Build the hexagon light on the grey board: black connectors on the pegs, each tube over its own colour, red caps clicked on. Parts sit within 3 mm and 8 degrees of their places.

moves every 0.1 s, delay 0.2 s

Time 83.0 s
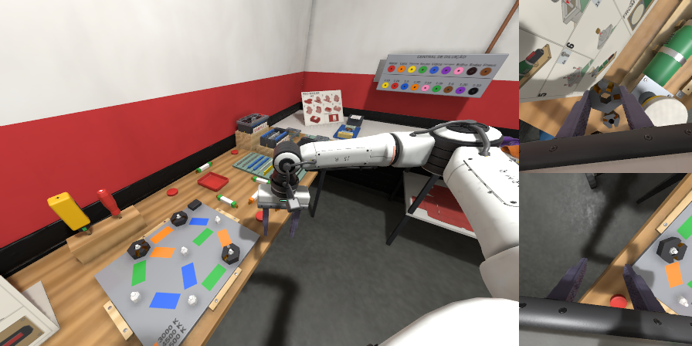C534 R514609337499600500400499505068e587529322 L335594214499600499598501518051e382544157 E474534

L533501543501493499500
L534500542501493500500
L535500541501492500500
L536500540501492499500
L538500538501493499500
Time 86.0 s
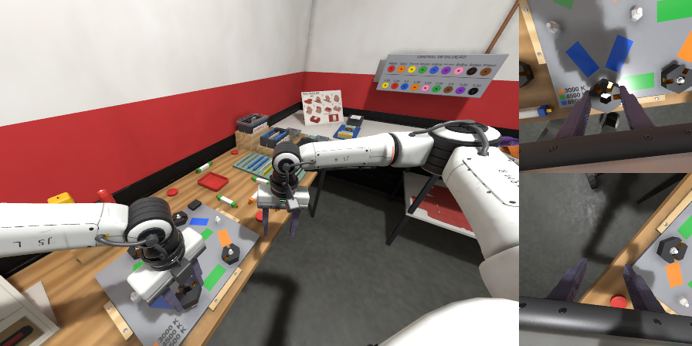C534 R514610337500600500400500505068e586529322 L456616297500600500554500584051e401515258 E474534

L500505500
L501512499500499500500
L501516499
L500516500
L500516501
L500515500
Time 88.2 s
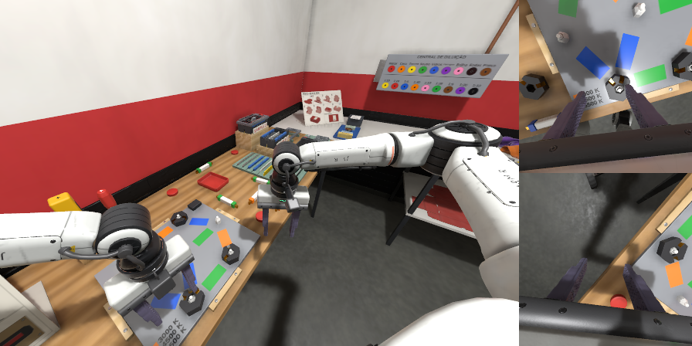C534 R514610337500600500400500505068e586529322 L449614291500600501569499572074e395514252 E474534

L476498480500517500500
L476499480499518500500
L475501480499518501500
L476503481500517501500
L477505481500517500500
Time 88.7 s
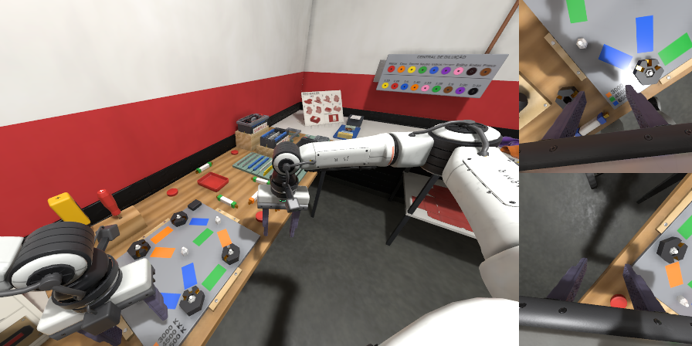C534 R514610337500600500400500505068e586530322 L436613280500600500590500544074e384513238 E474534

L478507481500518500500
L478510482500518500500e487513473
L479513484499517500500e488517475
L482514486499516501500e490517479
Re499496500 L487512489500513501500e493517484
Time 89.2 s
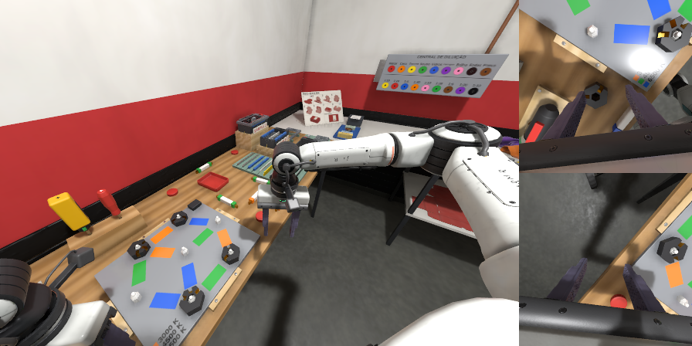C534 R514610337500600500400500505068e586530322 L424616271500600501599499515074e375517222 E474534

L492509493500508500500e495513488
L496504497500503500500
hold
hold
hold
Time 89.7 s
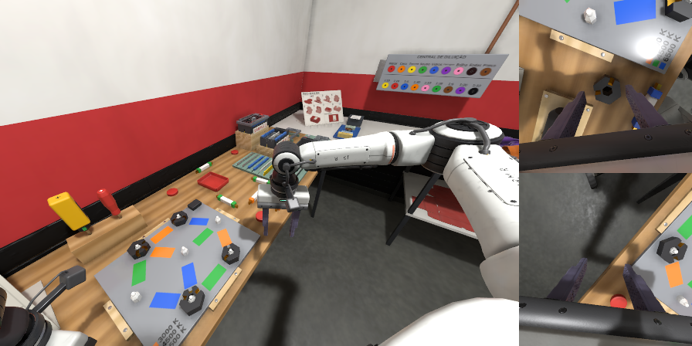C534 R514609337500600500400500505068e586529322 L418621266500600500600500495074e372525214 E474534

L501510500
L502520500
L503520500
L502515500
L501508500
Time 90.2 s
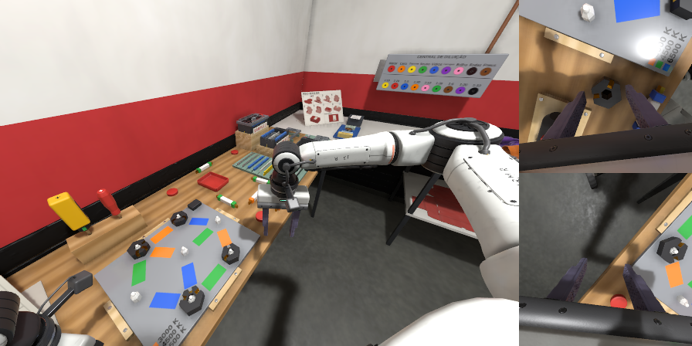C534 R514609337500600500400500505068e586528322 L418626265500600500600500495074e372527216 E474534

L500503500
hold
L500500500500500500467
hold
hold
hold
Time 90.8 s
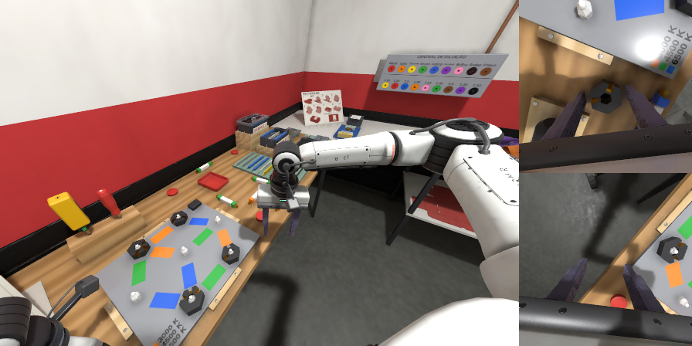C534 R514609337500600500400500505068e586529322 L419630266500600500600500495074e372529217 E474534

hold
hold
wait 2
L500484501500502500500
L500470504500504500500
L500472509500509500500
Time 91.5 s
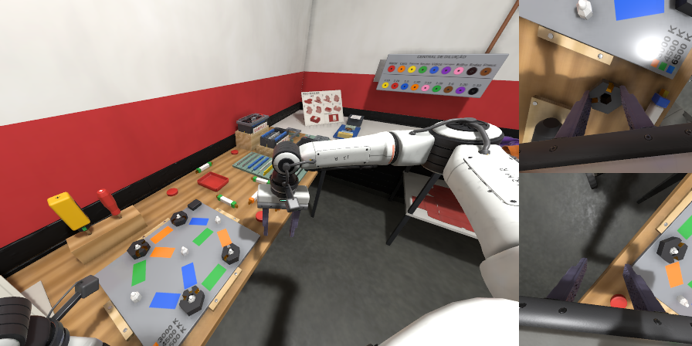C534 R514609337500600500400500505068e586529322 L419630266500600500600500495051e372529217 E474534

L500481514500515500500
L500485517500517500500e504489510
L500487518500517500500
L500489518500517500500
L500490519500517500500
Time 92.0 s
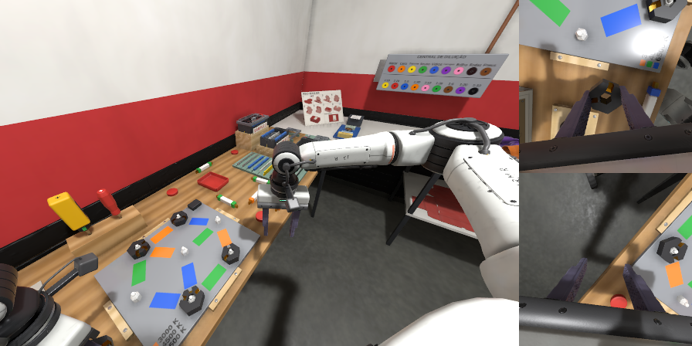C534 R514610337500600500400500505068e586529322 L419617271500600500597500474051e373522218 E474534

L499492520500517500500
L499494520500517500500
L500497521501517500500
L500499522501518500500
L500502521500518500500
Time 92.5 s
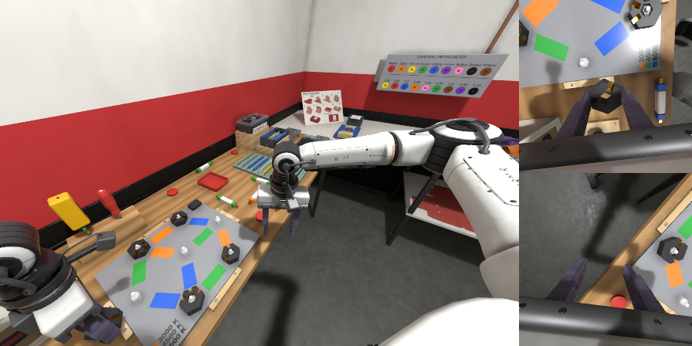C534 R514610337500600500400500505068e586529322 L418612282500600500583500444051e376520225 E474534

L500504521500517500500
L500506520501517500500e508502516
L499508518501516500500
L499508515501514500500
L500507510500510500500
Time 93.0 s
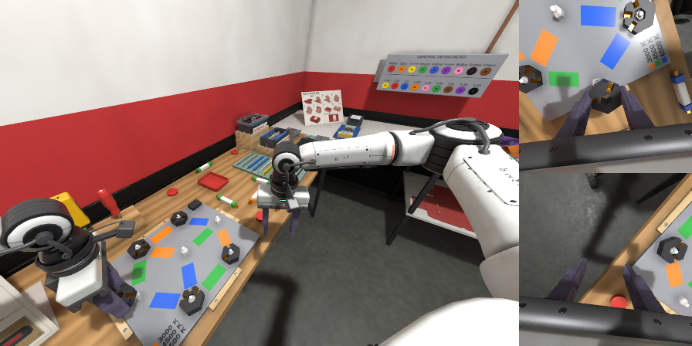C534 R514610337500600500400500505068e586529322 L419613293500600500562500422051e379522234 E474534

L500504505500505501500
hold
hold
hold
hold
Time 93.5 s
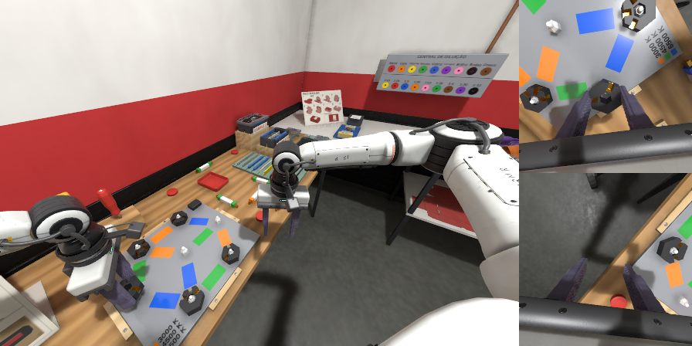C534 R514609337500600500400500505068e586528322 L418616298500600500546500411051e381523238 E474534

L500506500
L500512500
L500515500
L500516500
L500516500
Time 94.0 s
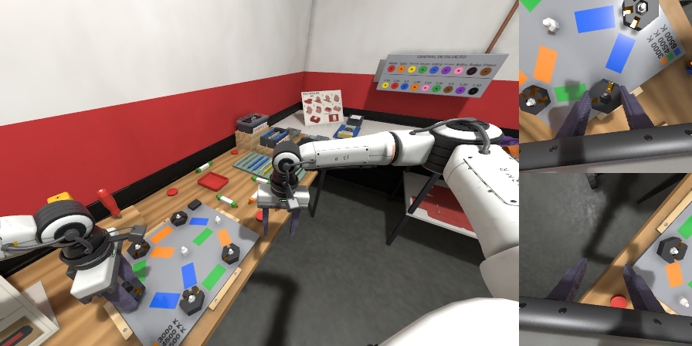C534 R514609337500600500400500505068e586528322 L418620298500600500546500411051e382525239 E474534

L500514500
L500508500
hold
hold
L500501500500501500517
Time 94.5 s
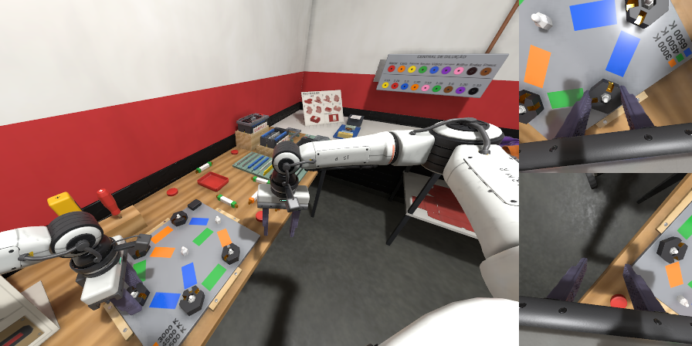C534 R514609337500600500400500505068e586529322 L418626299500600500546500411051e382529240 E474534

hold
L499501500500500500500
hold
hold
hold
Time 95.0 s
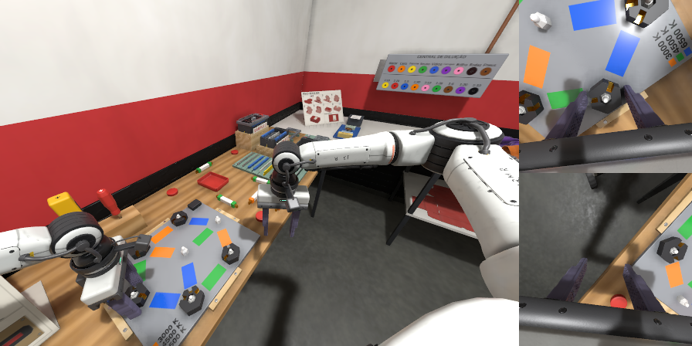C534 R514609337500600500400500505068e586529322 L418626298500600500546500411068e382529240 E474534

L500490500
L500472500
L500457500500500500506
L501449500e499474491
L501447500e501473492
L500446500e502475492
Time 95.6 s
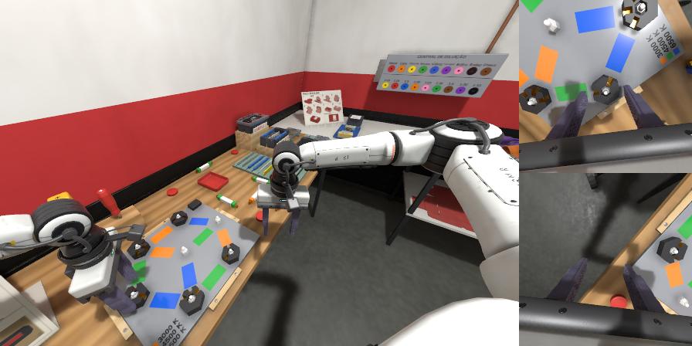C534 R514609337500600500400500505068e586528322 L418615299500600500546501411068e381524238 E474534

L498446498
L495446496
L486454490
L473466481
L463480473
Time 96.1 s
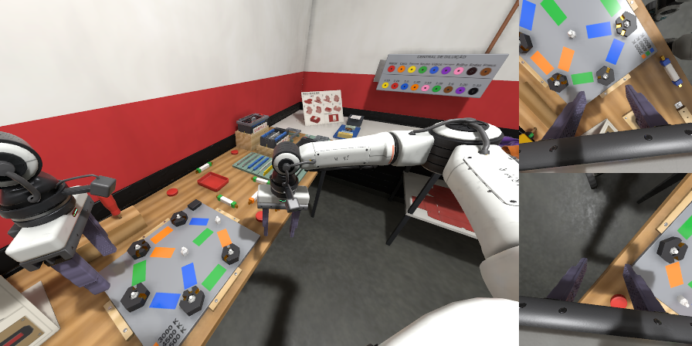C534 R514610337500600500400500505068e586529322 L417585298500600501546501411074e381511232 E474534

L458492469e485505459
L456498468e487508458
L456500467e489512459
L457501466499498500500e491515459
L458501465499497500500e494515461
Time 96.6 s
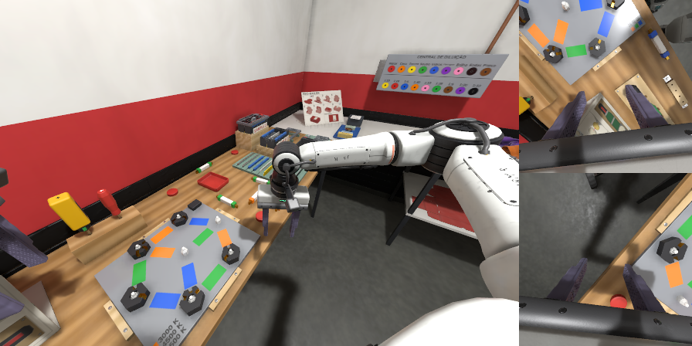C534 R514610337500600500400500505068e586529322 L397575283500600501546501411074e374511211 E474534

L460500463499496501500e497515461
L462500461499494501500
L464500460499492500500
L465500458500490500500
L467500456500489501500
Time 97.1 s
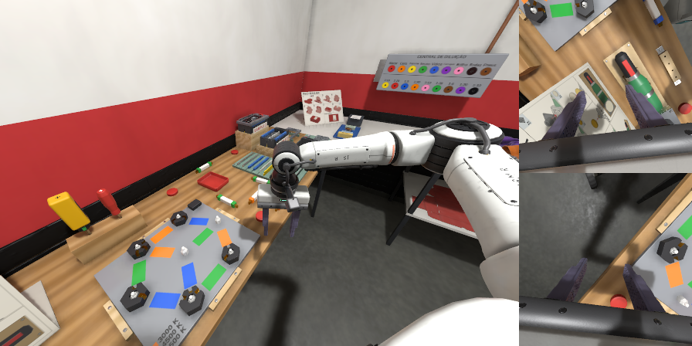C534 R514609337500600500400500505068e586529322 L377575265500600500551500414074e372520188 E474534

L470500455499487501500
L472500454499485501500
L474499452499484501500
L478500454499484500500
L483500459499484500500
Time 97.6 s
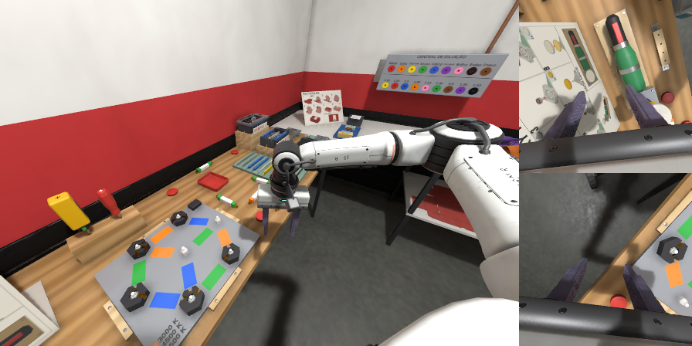C534 R514609337500600500400500505068e586528322 L359575241500600501568500426074e375533169 E474534

L485500463499484500500e511506479
L486500461499483501500e514499476
L487500458499482501500e516498475
L488499458500482500500e516498477
L489499459499482500500e516497479
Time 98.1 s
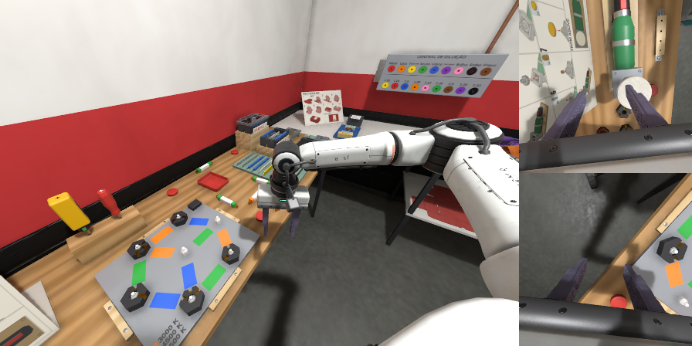C534 R514610337500600500400500505068e586529322 L348575217501600501587500451074e382540156 E474534

L490500460499481500500e517494479
L491501460500481500500e518491480
Re500498500 L492503462500481500500e518487481
L492507465499481500500e518483484
L493513472499481500500e517483486
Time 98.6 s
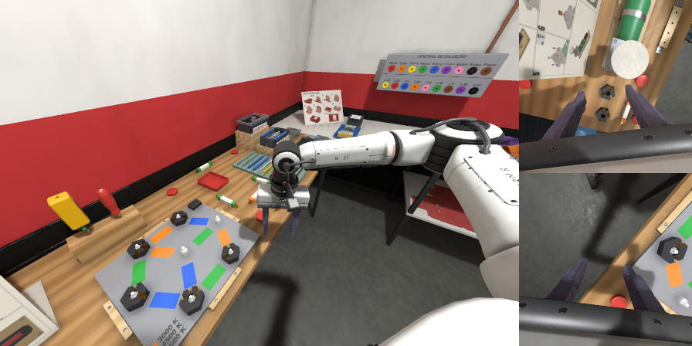C534 R514609337500600500400500505068e586528322 L342575191500600501599500488074e392537144 E474534

L495518478500482501500e514485489
L496525484500482501500e512492491
L498531490500481500500
L499536495500481500500
L499540499500481501500
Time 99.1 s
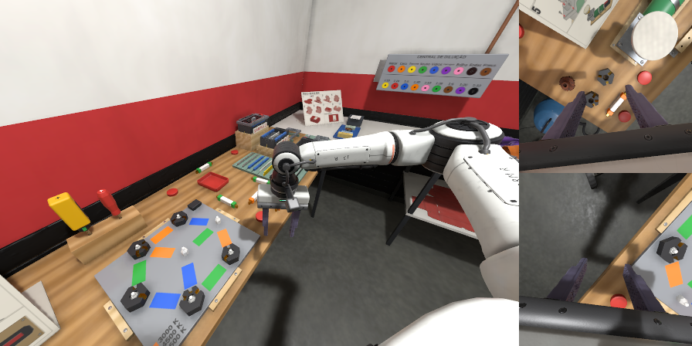C534 R513610337500600500400500505068e586528322 L338584176500600500597500525074e401529137 E474534

L500541500500481500500e501505499
L500541500500482500500e498507501
L500541500500482500500e498506501
L500540500500482501500e498505501
L500532500500485501500
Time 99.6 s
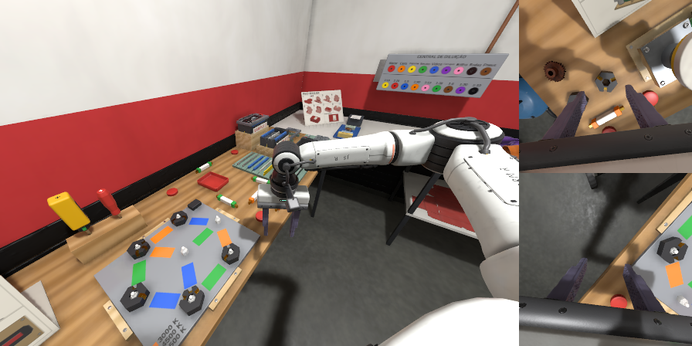C534 R514609337500600500400500505068e586528322 L338605175501600500581500558074e401531136 E474534

L500523500500490500500
L500512500500495500500
L500504500
hold
L500499500500500500500
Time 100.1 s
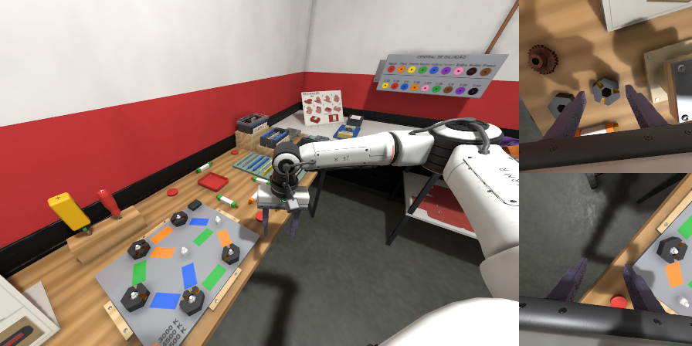C534 R514610337500600500400500505068e586528322 L338622175500600500565500576074e399533137 E474534

L500500500
L501509500
L502518500
L502519500
L502516499
L501509499e501504499
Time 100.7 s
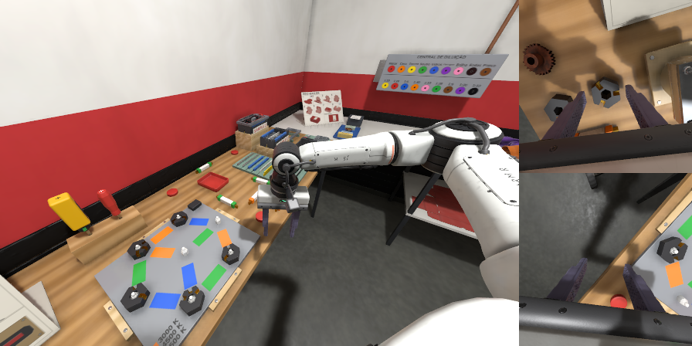C534 R514610337500600500400500505068e586528322 L338626175500600500565500576074e399533138 E474534

hold
L500500500
L500500500500500500467
hold
hold
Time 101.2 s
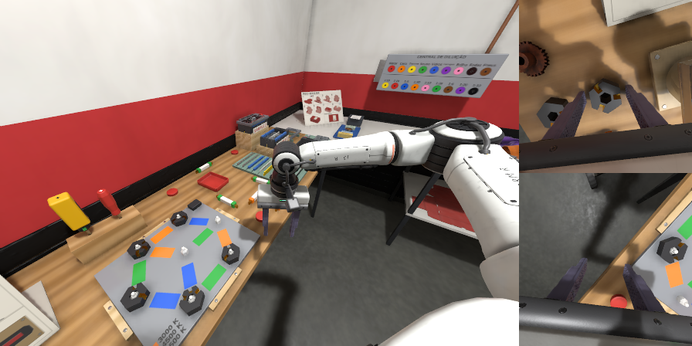C534 R514610337500600500400500505068e586528322 L339630175500600500565500576074e398534138 E474534

hold
hold
hold
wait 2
L499485499
L496473496
